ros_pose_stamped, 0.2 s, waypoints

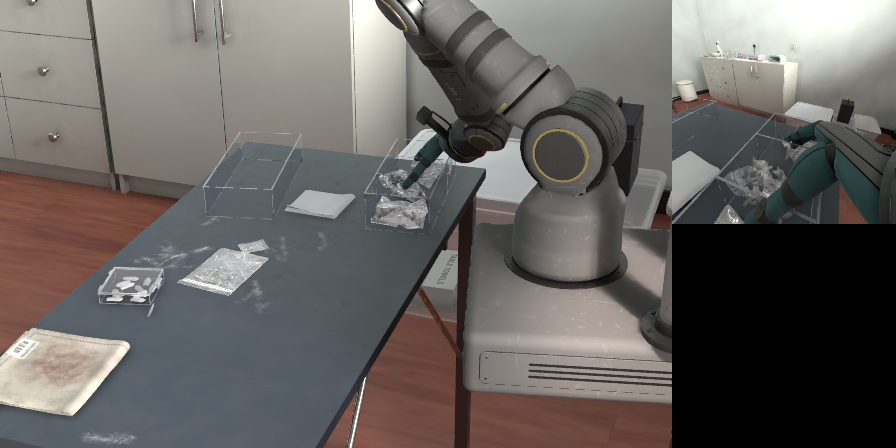R 282 -394 55, 66 -8 -74, -13 -99 0, 81, tips 13 -14 102, 18 90 103, 3 92 104. Base. Camera 138 1190 754, 15 -88 -45, -99 -16 -3
pose: {position: {x: 0.2822, y: -0.3940, z: 0.0553}, orientation: {x: 0.932, y: -0.059, z: 0.357, w: 0.023}}
gripper: {position: 0.0806}
thumb: {thumb_x: 0.0129, thumb_y: -0.0136, thumb_z: 0.1020}
index: {index_x: 0.0180, index_y: 0.0904, index_z: 0.1035}
middle: {middle_x: 0.0030, middle_y: 0.0918, middle_z: 0.1041}
base: {forward: 0.0000, left: 0.0000, turn_left: 0.000}

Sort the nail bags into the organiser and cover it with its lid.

pose: {position: {x: 0.2841, y: -0.3939, z: 0.0879}, orientation: {x: 0.933, y: -0.054, z: 0.356, w: 0.023}}
gripper: {position: 0.0695}
thumb: {thumb_x: 0.0130, thumb_y: -0.0012, thumb_z: 0.1045}
index: {index_x: 0.0180, index_y: 0.0799, index_z: 0.1059}
middle: {middle_x: 0.0030, middle_y: 0.0800, middle_z: 0.1055}
